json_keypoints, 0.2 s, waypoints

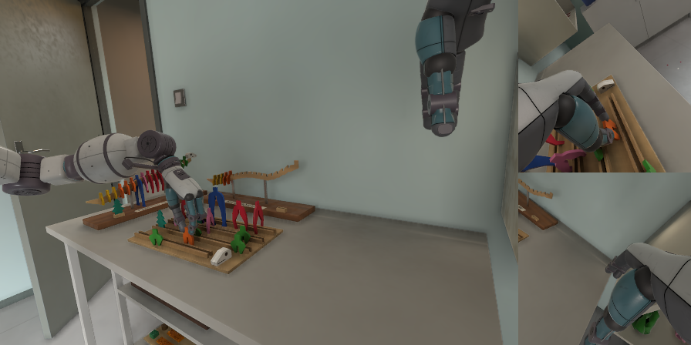R 518 -620 326, 0 0 -100, 100 0 0, 119, tips 21 -14 152, 30 130 154, 6 130 155. L 592 -55 66, 0 1 -100, 4 100 1, 5, tips 22 -39 153, 24 -75 155, 9 -54 93. Base. Camera 90 -601 338, 84 51 -18, 51 -86 -6
{"right": {"points": [517.7, -619.8, 446.5, 448.3, -619.7, 326.4, 587.3, -619.8, 326.5], "thumb": [21.3, -13.6, 151.9], "index": [30.0, 129.6, 153.6], "middle": [5.7, 130.2, 154.5]}, "left": {"points": [591.8, -56.2, 185.6, 592.5, -43.0, 65.7, 591.5, -67.9, 65.5], "thumb": [21.5, -39.0, 152.9], "index": [24.0, -74.7, 154.9], "middle": [8.9, -53.9, 92.8]}, "base": [0.0, 0.0, 0.000]}

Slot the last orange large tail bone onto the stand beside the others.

{"right": {"points": [517.6, -619.9, 446.4, 448.2, -619.8, 326.4, 587.2, -619.9, 326.5]}, "left": {"points": [592.3, -56.0, 185.3, 592.5, -45.2, 65.3, 591.8, -65.5, 65.2], "thumb": [21.5, -42.0, 152.9], "index": [25.0, -69.7, 154.9], "middle": [8.8, -53.9, 92.3]}}
